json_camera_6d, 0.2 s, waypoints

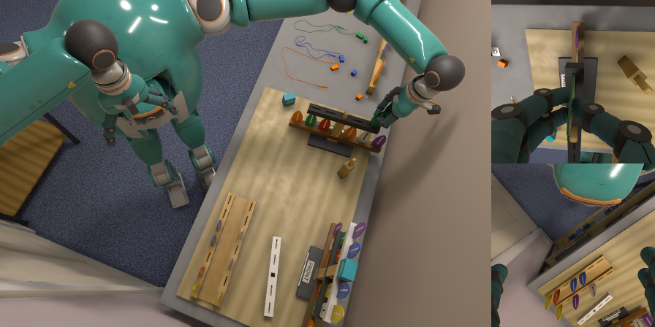R -225 -87 688, 1 37 93, 82 -54 21, 126, tips 0 -75 146, 12 74 147, -12 74 147. L 373 -128 876, -14 24 96, -39 88 -28, 0, tips 0 5 145, 12 -9 146, -12 -8 147. Base. Camera 985, -1 -37 -93
{"right": {"position": [-0.225, -0.087, 0.688], "rotation": [-0.574, -0.759, 0.306, 0.819, -0.535, 0.208], "gripper": 0.126, "thumb": [0.000, -0.075, 0.146], "index": [0.012, 0.074, 0.147], "middle": [-0.012, 0.074, 0.147]}, "left": {"position": [0.373, -0.128, 0.876], "rotation": [0.910, 0.413, 0.029, -0.390, 0.878, -0.279], "gripper": 0.000, "thumb": [0.000, 0.005, 0.145], "index": [0.012, -0.009, 0.146], "middle": [-0.012, -0.008, 0.147]}, "base": [0.000, 0.000, 0.000]}

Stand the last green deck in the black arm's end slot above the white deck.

{"right": {"position": [-0.225, -0.087, 0.688], "rotation": [-0.574, -0.759, 0.306, 0.819, -0.535, 0.208], "gripper": 0.126, "thumb": [0.000, -0.075, 0.146], "index": [0.012, 0.074, 0.147], "middle": [-0.012, 0.074, 0.147]}, "left": {"position": [0.373, -0.127, 0.878], "rotation": [0.910, 0.413, 0.028, -0.390, 0.877, -0.279], "gripper": 0.000, "thumb": [0.000, -0.007, 0.139], "index": [0.012, 0.001, 0.141], "middle": [-0.012, 0.003, 0.143]}, "base": [0.000, 0.000, 0.000]}
